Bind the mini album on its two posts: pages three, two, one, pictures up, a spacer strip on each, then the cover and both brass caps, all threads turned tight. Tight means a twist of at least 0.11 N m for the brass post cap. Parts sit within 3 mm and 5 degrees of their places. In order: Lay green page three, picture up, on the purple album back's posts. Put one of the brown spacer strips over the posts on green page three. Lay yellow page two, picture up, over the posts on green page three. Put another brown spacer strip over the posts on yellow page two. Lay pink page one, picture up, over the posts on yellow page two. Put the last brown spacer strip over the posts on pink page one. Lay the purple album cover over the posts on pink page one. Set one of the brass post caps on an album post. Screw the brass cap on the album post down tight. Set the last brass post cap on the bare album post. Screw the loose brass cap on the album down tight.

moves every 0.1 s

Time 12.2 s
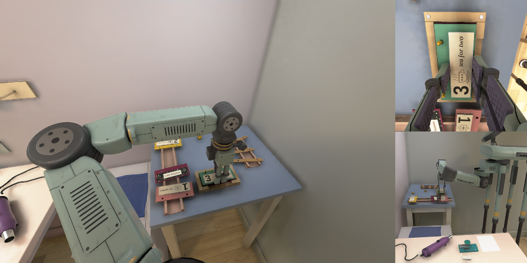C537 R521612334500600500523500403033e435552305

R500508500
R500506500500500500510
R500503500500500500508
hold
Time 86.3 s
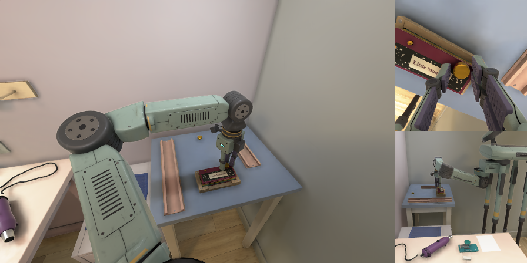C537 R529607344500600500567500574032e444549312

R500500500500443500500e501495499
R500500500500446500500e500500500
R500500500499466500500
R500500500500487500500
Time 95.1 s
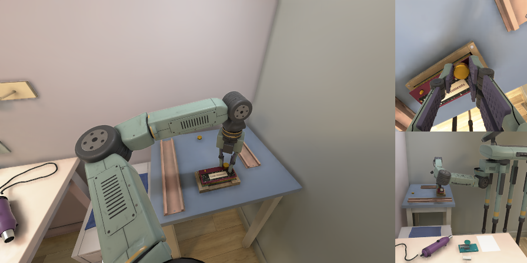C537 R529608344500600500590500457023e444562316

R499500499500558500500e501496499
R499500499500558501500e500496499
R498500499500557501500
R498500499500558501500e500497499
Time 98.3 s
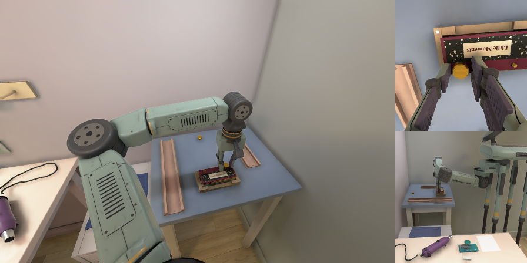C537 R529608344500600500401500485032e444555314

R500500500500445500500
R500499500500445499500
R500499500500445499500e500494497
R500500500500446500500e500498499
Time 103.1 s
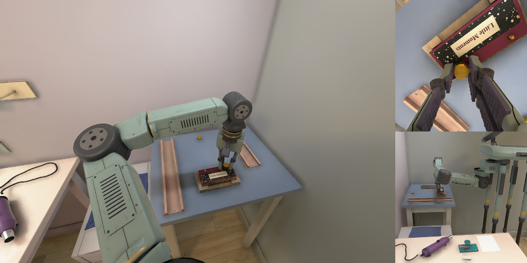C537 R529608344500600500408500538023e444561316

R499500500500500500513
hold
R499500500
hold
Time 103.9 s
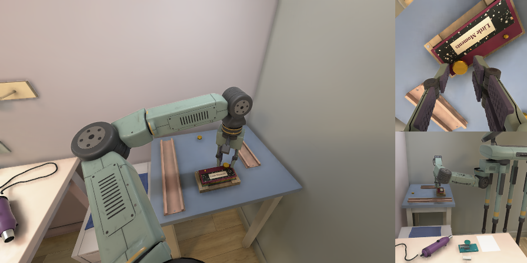C537 R529604344500600500406501535036e444559315

R490485520500469501500
R485492528500456501500
R483499532500450500500
R482502534501447500500
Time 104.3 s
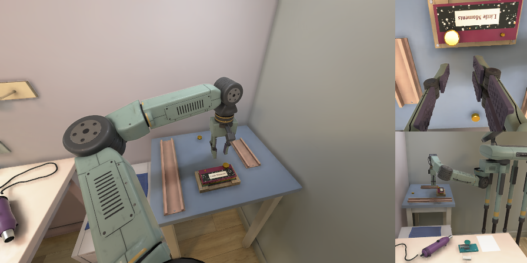C537 R524601354500600499402500483036e444553313

R481503534501447500500
R482503533501446500500
R482502533500447500500
R482502533500447500500
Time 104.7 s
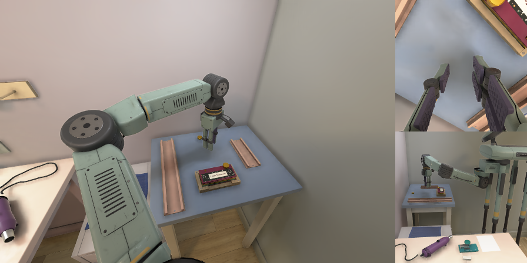C537 R516602368500600499441499419036e445550313

R483502534501448500500
R482503537501449501500
R482503539501454500500
R484505543501468500500
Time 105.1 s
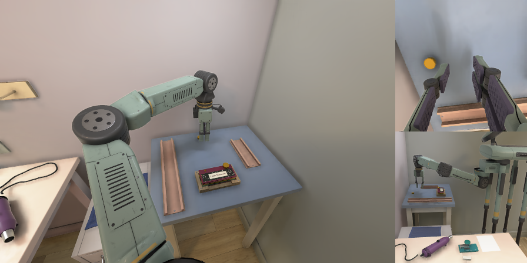C537 R507603385500600500515500401036e449548315

R487505542501484500500
R492505534
R495504523
R498502511
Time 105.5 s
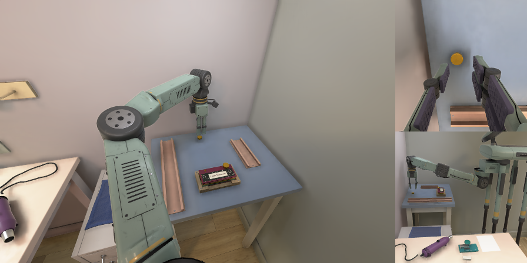C537 R504605398500600500523500403036e457551321

hold
R500500500500500500500
R500500500
hold
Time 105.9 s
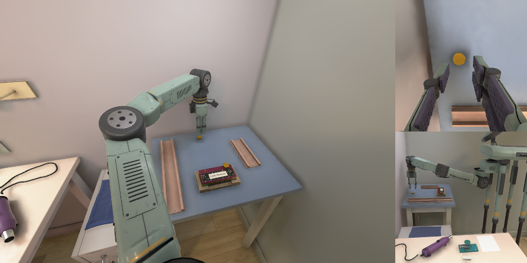C537 R504605398500600500523500403036e457552321

hold
hold
R500506501
R500513502
R500520503
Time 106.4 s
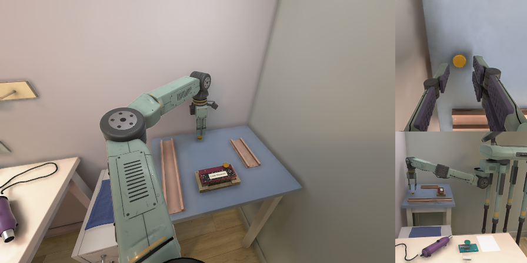C537 R504608399500600500523500403036e457553322

R501521503
R500519502
R500514501
R500511500
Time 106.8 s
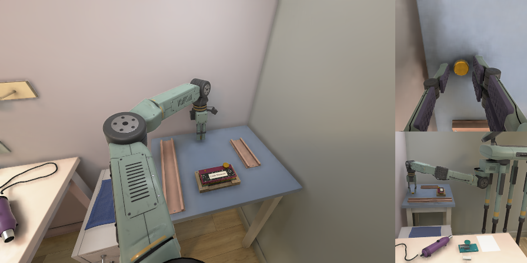C537 R504615399500600500523500403036e457556323

R500509500501500500478
hold
R500502500
hold
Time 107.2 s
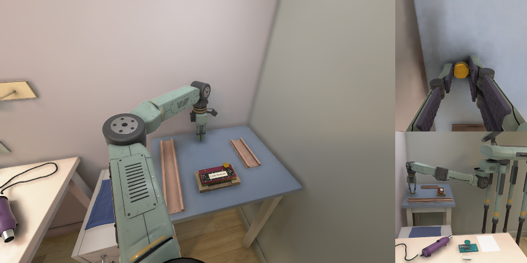C537 R504617399500600501523500403024e456557323

hold
hold
hold
hold
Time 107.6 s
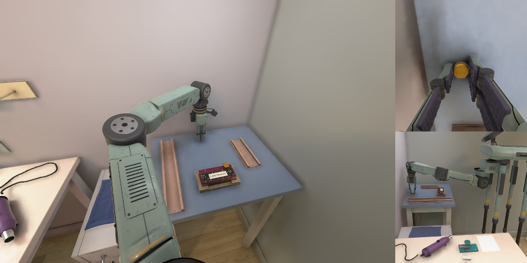C537 R504617399500600501523500403023e456557323

R500499500
R500492500
R501483497
R504476483
R507474468500498500500
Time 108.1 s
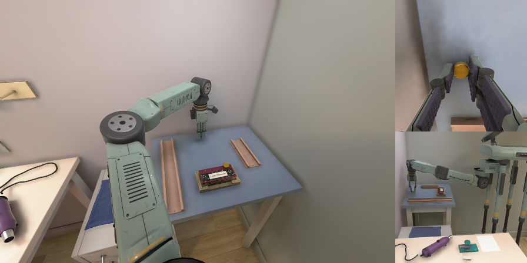C537 R505612397500600501523501403023e455554321

R507478458499486500500
R507483455499472500500e479486481
R505490460499458500500e480494483
R502495466499449500500e482502487
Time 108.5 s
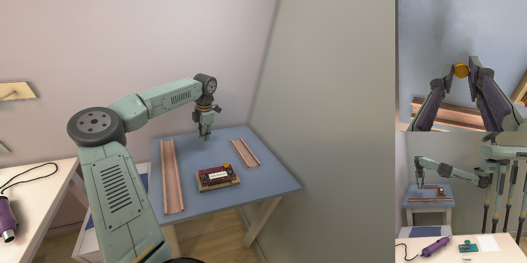C537 R508604380500600501554501416023e446548313

R501498470499445499500e485498487
R501498472499445499500e486501489
R500497472499445500500e487497487
R500498471499445500500e487503489
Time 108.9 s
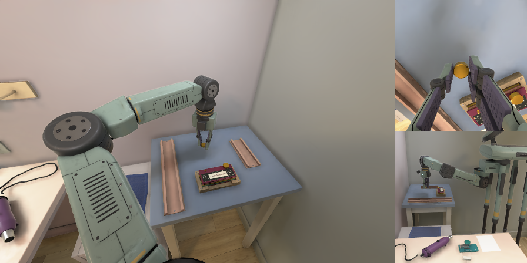C537 R508603369500600501595500469023e440548308

R501498472499445500500e488498488
R501498472499445500500e488503490
R501497472500445500500e489497487
R501498472500445500500e489502489
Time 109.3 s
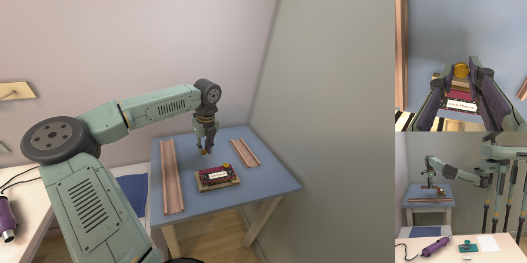C537 R508602356500600500585500552023e435548303

R500497471499444500500e490497487
R500498472499445499500e490503490
R501498474499449500500e492497489
R501499476500452500500e494489486
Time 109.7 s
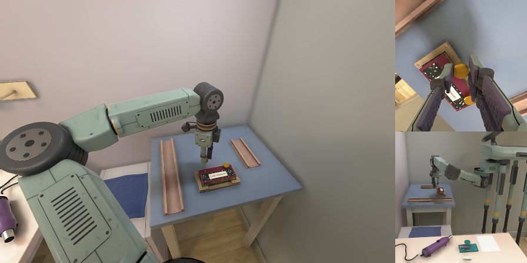C537 R509602344500600500524500597023e431547298

R501501482500464500500
R500504488499476500500
R500507494499487500500
R500509498
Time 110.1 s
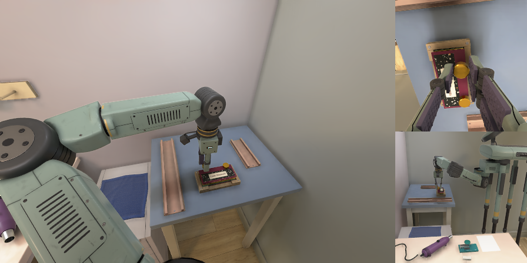C537 R509603339500600500486500599023e431543294

R500506499
hold
hold
hold
R500501501
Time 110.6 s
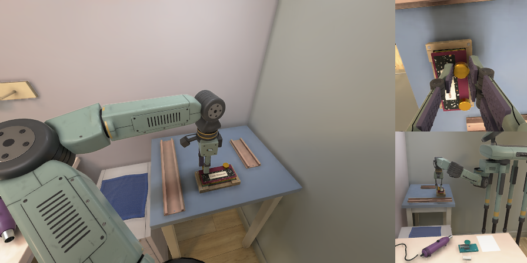C537 R509605339500600500485500599023e430543294

R500502501
R500504500
R500505500
R500505500
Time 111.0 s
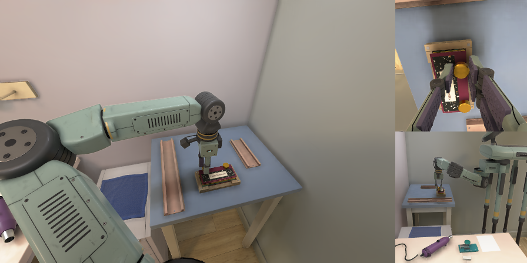C537 R509606339500600500485500599023e430544294

R500504500
R500503500
hold
hold
R500502500500504500500
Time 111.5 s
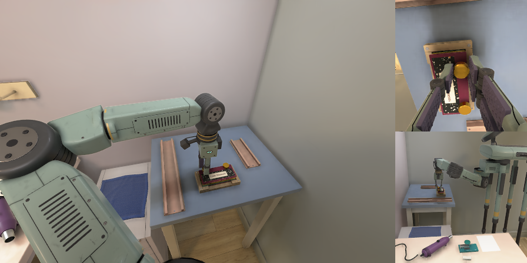C537 R509607339500600500485500599023e430544295

R500502500500511500500
R500502500500528500500
R500502500500546499500e495523507
R500502500500557499500
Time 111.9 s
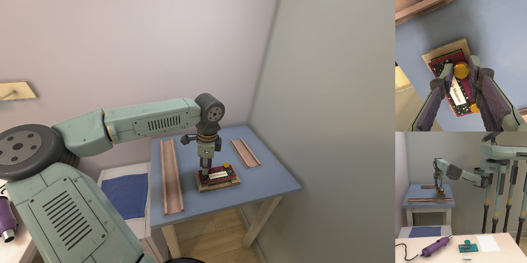C537 R509607339500600500522500598023e429549296

R500502500500558500500
R500502500500558500500
R500502500500559500500e498525509
R500502500500559500500
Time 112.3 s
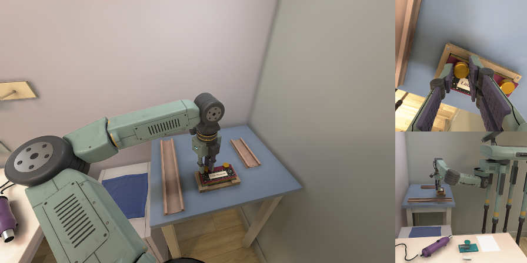C537 R509607339500600500586500551023e428558300

R500502500500559500500e499507502
R500502500500559500500
R500501500500558500500e500501500
R500501500500558500500e500501500
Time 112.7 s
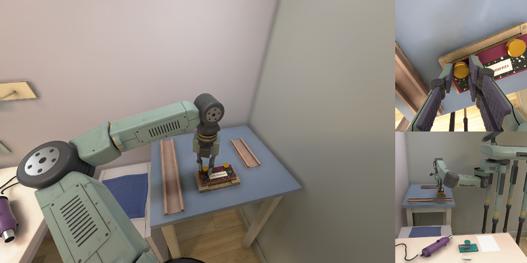C537 R509607339500600500596500472023e428561301

R500501500500559500500e500501500
R500501500500559500500e500498499
R500501500500557500500
R500501500500558500500e500497499
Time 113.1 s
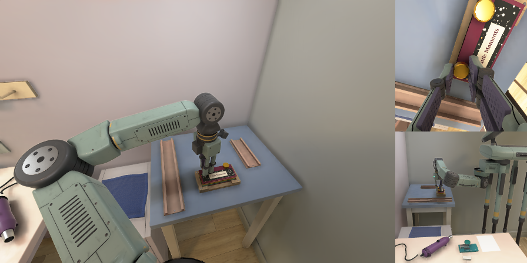C537 R509607339500600500544500410023e428561301

R500501500500558500500e500500500
R500501500500557500500e500497499
R500501500500558500500e500500500
R500501500500558500500e500500500
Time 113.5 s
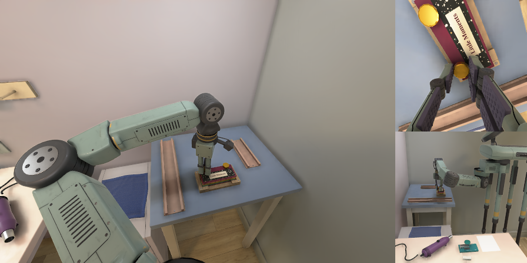C537 R509607339500600500474500403023e428560300

R500501500500557500500e500498499
R500501500500558500500
R500501500500558500500e500502501
R500501500500558500500e500500500
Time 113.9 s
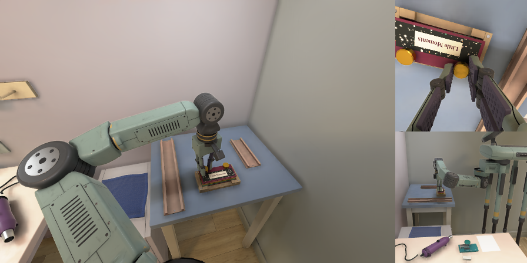C537 R509607339500600500407500463023e428561301

R500501500501557500500e500501500
R500501501500557500500e500497499
R500501501500558500500
R500501500501558500500
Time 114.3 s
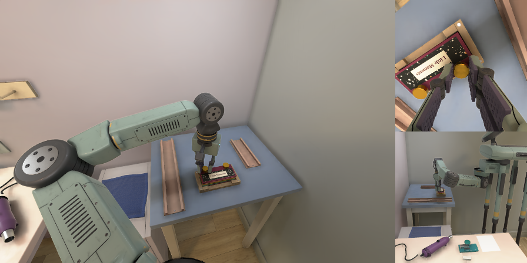C537 R509607339500600499405500532023e428561301

R500501500501554500500
R500501501500534500500
hold
R500501501500502500500
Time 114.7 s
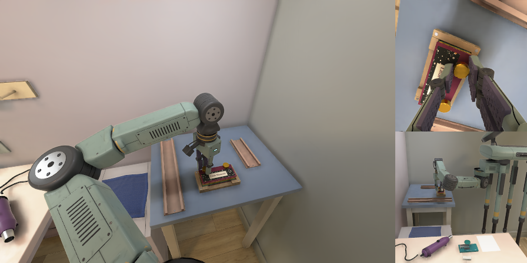C537 R509607339500600500442500581023e428566302

hold
R500501500500499500510
R500501500500496500509
R500501500500489500500
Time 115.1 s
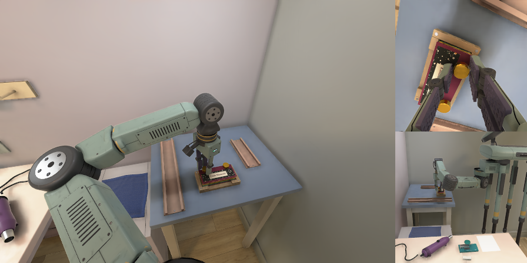C537 R509607339500600500441500580030e428566302

R500500500500472500500
R500500500500454500500
R500499500500445500500e500477492
R500499500500443500500
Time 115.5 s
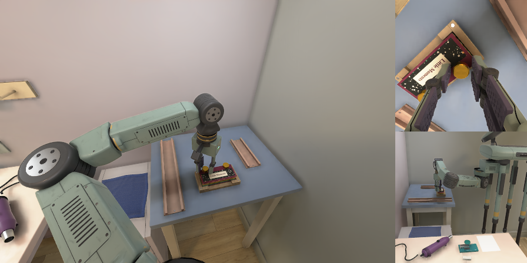C537 R509607339500600500407500537032e428560300

R500500500500443500500
R500500500500443500500
R500500500500442500500
R500499500500442500500
